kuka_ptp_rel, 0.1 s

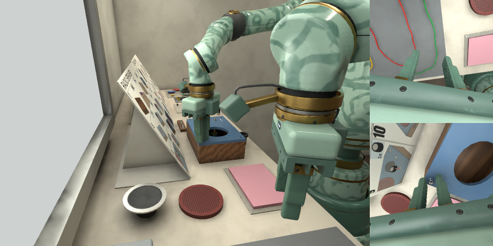R joints 92 -10 -110 58 121 -86 135, 492 80 883, -2 0 -100, -69 -73 1, 18. L joints 100 76 -108 113 112 -91 48, 409 391 934, 1 0 -100, -27 -96 0, 44. Torso joints 337. Base. Camera 556 629 1145, -3 -93 -37, -100 4 -3

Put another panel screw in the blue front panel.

R: PTP_REL {A1 0.61, A2 0.78, A3 0.41, A4 1.22, A5 0.08, A6 -0.19, A7 -0.53}
R: GRIP(22.7)
